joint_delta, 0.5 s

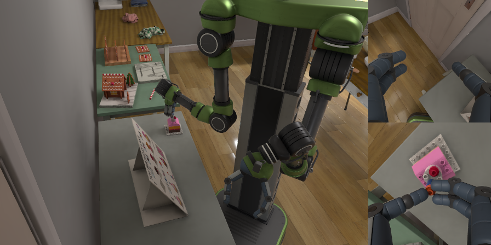R joints 92 -16 121 -44 -92 -111, -18 -512 851, -9 -1 -100, 98 20 -9, 4, tips 0 -10 128, 12 10 130, -12 11 130. L joints 0 20 128 40 -96 102, 619 150 1157, 71 0 -71, 6 -100 7, 71, tips 0 44 145, 12 -44 146, -12 -44 146. Torso joints 640. Base. Camera 1172 301 1843, -69 -42 -59, -53 85 0

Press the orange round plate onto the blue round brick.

R500500503501496496508t500494501i500506500m500505500 L499501500499500501500t500500500i500500500m500500500 B500500500
